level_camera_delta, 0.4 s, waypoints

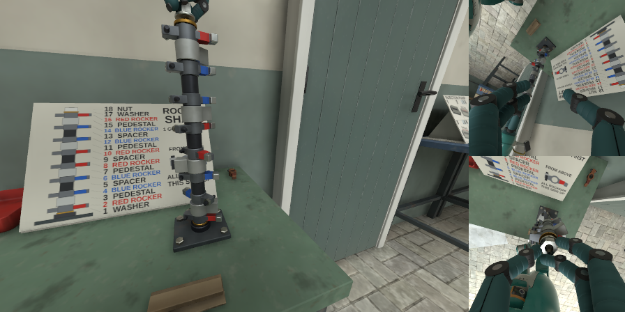R -73 -144 274, 0 100 0, 79 -1 62, 7, tips 0 -15 145, 12 21 147, -12 -3 139. L -278 -175 142, 46 79 42, -83 20 53, 48, tips 0 33 146, 12 -32 146, -12 -32 146. Base. Head -46 17. Camera 253, 0 29 96, 100 0 0

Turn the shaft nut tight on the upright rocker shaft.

R497500506501443500527t500489500i500506500m500527508 L499501502500500500501t500500500i500500500m500500500 B500500500 E500500
